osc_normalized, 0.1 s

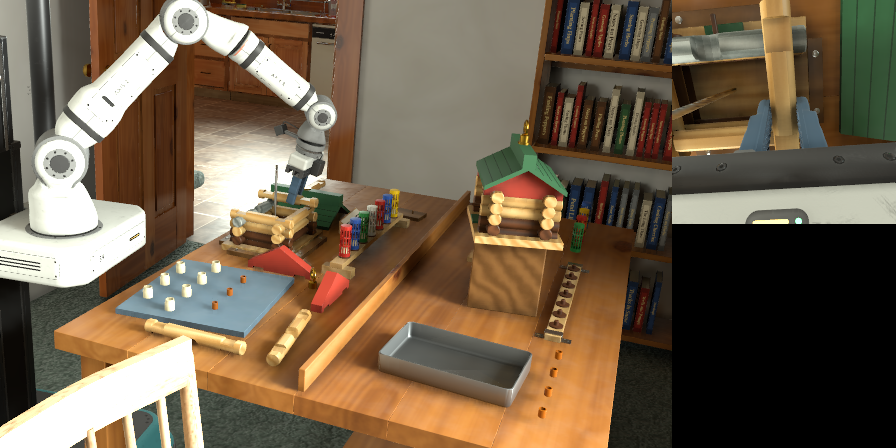R 509 289 99, -25 3 -97, 13 99 0, 24. Base. Camera 1019 -1492 654, -21 93 -32, 97 24 6

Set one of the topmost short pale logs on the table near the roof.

[0.005, 0.042, 0.062, -0.004, -0.006, -0.052, 0.98, 0.000, 0.000, 0.000]
